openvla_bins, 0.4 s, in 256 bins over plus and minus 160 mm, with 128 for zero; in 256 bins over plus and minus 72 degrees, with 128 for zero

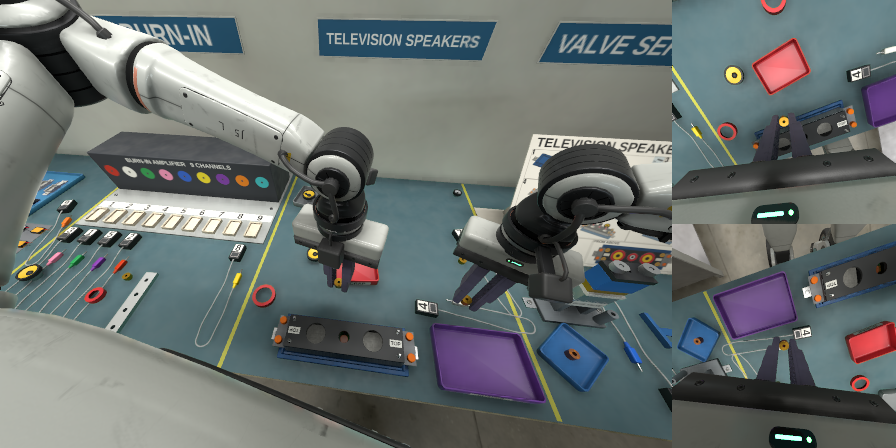R 239 136 408, 0 68 74, -84 -40 37, 17. L 6 111 430, 0 67 74, 93 26 -24, 17. Base. Camera 497, 0 -67 -74

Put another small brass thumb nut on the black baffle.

106 125 130 128 128 128 24 128 128 128 128 128 128 24 128 128 128
